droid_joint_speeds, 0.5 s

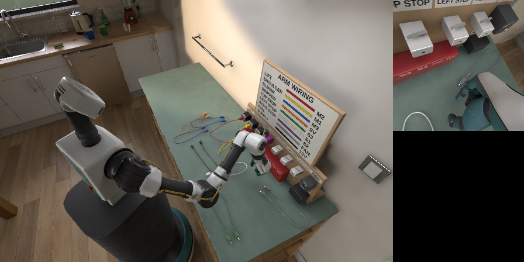R joints 35 30 87 15 -113 79, 503 -447 117, 6 41 -91, 9 -91 -40, 15, tips 15 25 125, 15 67 125, 6 44 74, -10 40 66, -21 40 59. Torso joints 350. Base. Camera -127 -636 1039, 51 47 -72, 62 -78 -6

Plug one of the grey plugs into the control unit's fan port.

[-0.51, 0.85, 0.16, 1.47, 0.64, -0.52, 0.84, 0.000, 0.000, 0.000, 0.000, 0.000, 0.000, 0.000, 0.000, 0.000, 0.000, 0.000, 0.000, 0.000, 0.000, 0.000, 0.000, 0.000, 0.000, 0.000]
